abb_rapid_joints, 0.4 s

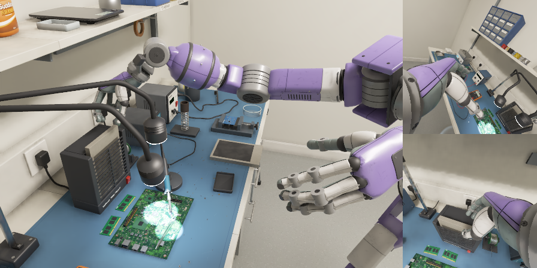R joints 96 53 -26 50 50 -69 37, 659 -554 244, 33 30 -89, 68 -73 0, 38, tips 15 20 124, 24 73 125, 6 73 125, -10 40 66. L joints 108 34 -58 133 -141 88 -44, 502 -25 378, 39 -79 -46, -89 -46 3, 96, tips 15 12 123, 21 -106 124, 4 -106 125, -13 -107 122. Torso joints 406. Camera 797 209 629, -42 -75 -51, -88 48 1
T_ROB_R: MoveAbsJ [96.1,53.1,-26.0,50.3,49.8,-68.7,36.8], vmax, fine, tool0;
T_ROB_R: g_MoveTo 37.8;
T_ROB_R: Set_thumb [15.1,20.3,123.9];
T_ROB_R: Set_index [23.8,73.0,125.1];
T_ROB_R: Set_middle [6.0,73.1,124.9];
T_ROB_R: Set_ring [-10.2,40.2,66.5];
T_ROB_L: MoveAbsJ [108.4,34.4,-58.4,132.9,-141.2,87.7,-43.7], vmax, fine, tool0;
T_ROB_L: g_MoveTo 96.0;
T_ROB_L: Set_thumb [15.0,12.0,123.1];
T_ROB_L: Set_index [21.1,-105.6,124.2];
T_ROB_L: Set_middle [4.0,-106.2,125.3];
T_ROB_L: Set_ring [-12.6,-106.9,121.5];
Set_torso [405.7];

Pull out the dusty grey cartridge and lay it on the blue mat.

T_ROB_R: MoveAbsJ [98.7,51.4,-27.4,46.5,47.7,-68.4,35.6], vmax, fine, tool0;
T_ROB_R: g_MoveTo 37.7;
T_ROB_R: Set_thumb [15.2,20.3,123.8];
T_ROB_R: Set_ring [-10.1,40.2,66.6];
T_ROB_L: MoveAbsJ [108.4,34.5,-58.4,132.9,-141.2,87.6,-43.8], vmax, fine, tool0;
